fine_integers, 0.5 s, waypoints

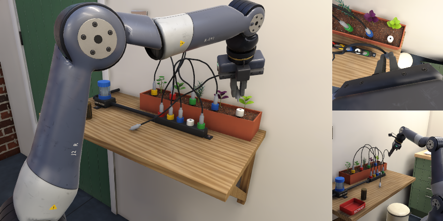R 584 -185 1020, 46 8 -89, 50 -85 18, 12. Base. Camera -72 -377 1210, 77 52 -37, 57 -82 4
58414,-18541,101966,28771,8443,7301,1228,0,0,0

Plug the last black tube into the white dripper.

64993,-18481,98425,29726,4131,12246,0,-1,2,0
